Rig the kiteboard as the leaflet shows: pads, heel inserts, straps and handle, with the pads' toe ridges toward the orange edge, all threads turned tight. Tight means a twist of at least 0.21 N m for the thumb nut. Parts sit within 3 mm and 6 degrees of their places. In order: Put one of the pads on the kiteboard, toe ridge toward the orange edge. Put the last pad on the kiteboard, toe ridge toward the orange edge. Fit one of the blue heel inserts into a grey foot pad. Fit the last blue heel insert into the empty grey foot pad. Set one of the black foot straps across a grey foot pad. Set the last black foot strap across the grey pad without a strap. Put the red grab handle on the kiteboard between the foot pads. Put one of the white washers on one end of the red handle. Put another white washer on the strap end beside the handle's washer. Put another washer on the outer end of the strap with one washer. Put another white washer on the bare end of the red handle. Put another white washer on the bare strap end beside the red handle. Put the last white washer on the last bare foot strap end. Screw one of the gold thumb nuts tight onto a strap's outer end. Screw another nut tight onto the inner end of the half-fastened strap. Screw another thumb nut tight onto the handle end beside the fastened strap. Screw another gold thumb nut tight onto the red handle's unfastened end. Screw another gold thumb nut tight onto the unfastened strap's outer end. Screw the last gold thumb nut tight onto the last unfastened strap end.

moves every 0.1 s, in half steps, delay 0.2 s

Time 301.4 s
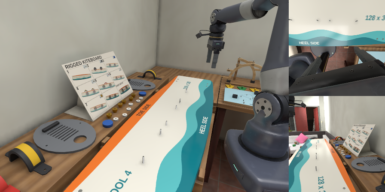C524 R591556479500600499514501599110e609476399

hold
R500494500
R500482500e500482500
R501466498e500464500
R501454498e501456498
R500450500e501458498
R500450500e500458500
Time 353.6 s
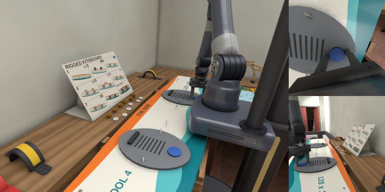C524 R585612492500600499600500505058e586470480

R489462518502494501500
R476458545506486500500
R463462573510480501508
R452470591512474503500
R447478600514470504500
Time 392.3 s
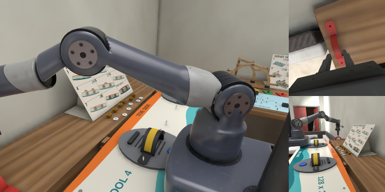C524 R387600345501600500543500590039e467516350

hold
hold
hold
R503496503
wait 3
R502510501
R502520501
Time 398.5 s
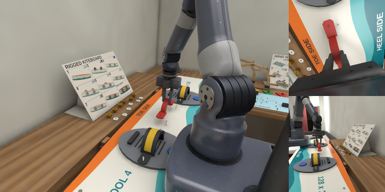C524 R531596446500600499590500457023e542466401

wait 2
R501498498
hold
R505498497
R507500496
R510500494
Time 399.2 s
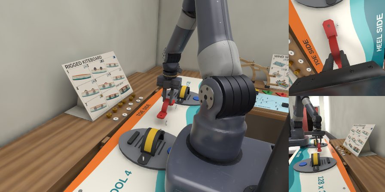C524 R532596446500600499590500457023e542466402

R510500494
R510500494
R510502494
R510502494
R510500494
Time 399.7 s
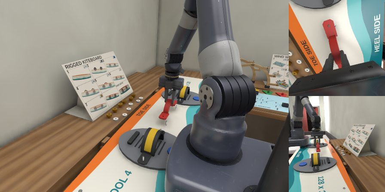C524 R534596444500600499590500457023e544466401

R510500494
R510502494
R510502494
R508502494
R507504496500502500500
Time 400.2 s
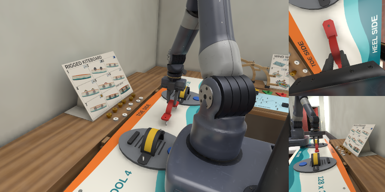C524 R537597443500600499590500457023e545466401

R507506496
R505508497
R501508498
R500508500
R500510500
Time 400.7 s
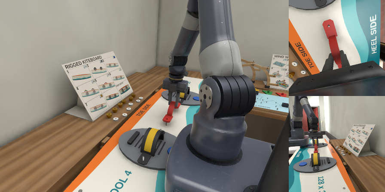C524 R538599442500600499590500456023e546466402

R500500500
hold
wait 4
R500496500
R496486501
R491476504
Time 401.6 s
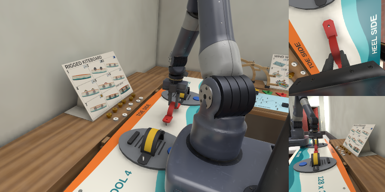C524 R538599442500600499590500456023e545466402

R479476509
R467484514500498500500
R470498513
R481506510
R491506504
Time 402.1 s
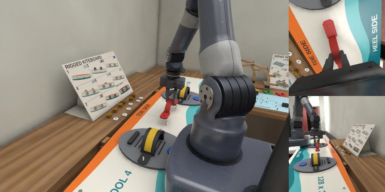C524 R533595445500600499590499457023e543466400

R498504499
hold
hold
hold
hold
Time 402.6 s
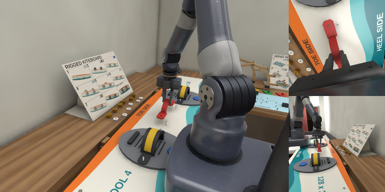C524 R531596446500600499590499457023e542466402

hold
R499500498
R497500497
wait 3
R502500499
R507500498
R510500494
